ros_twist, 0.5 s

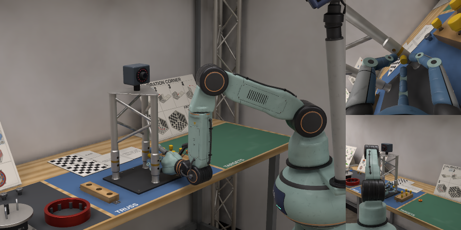R 530 -151 64, 68 -73 1, -12 -12 -99, 30, tips 0 -23 146, 20 11 147, -20 12 146. Base. Camera 487 1641 698, -2 -97 -25, -100 2 -1

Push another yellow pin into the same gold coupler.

twist: {linear: {x: -0.063, y: 0.011, z: 0.039}, angular: {x: 0.68, y: -0.07, z: -0.28}}
gripper: {position: 0.030}
thumb: {thumb_x: 0.000, thumb_y: 0.000, thumb_z: 0.000}
index: {index_x: 0.000, index_y: 0.000, index_z: 0.000}
middle: {middle_x: 0.002, middle_y: -0.001, middle_z: 0.002}
cmd_vel: {linear: {x: 0.000, y: 0.000}, angular: {z: 0.000}}
